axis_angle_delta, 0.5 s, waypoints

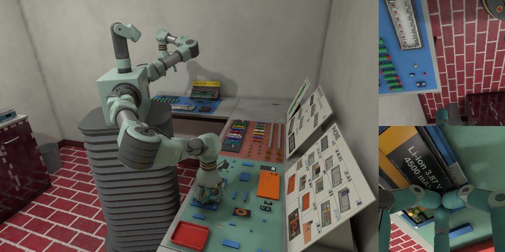R 349 -388 821, 0 0 -100, 10 -100 0, 4, tips 0 -10 133, 8 5 133, -10 5 133. L 164 587 1123, 0 0 -100, 0 -100 0, 142, tips 0 82 147, 71 -41 147, -71 -41 147. Base. Camera 281 -1075 1450, 2 91 -42, 100 -4 -6

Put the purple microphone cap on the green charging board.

right position: 0.0 0.0 0.0; gripper: 0.9; thumb: 0.0 -0.3 0.0; index: 0.2 0.1 0.0; middle: -0.2 0.1 0.0
left position: 0.0 0.0 0.0
base: 0.0 0.0 0.0
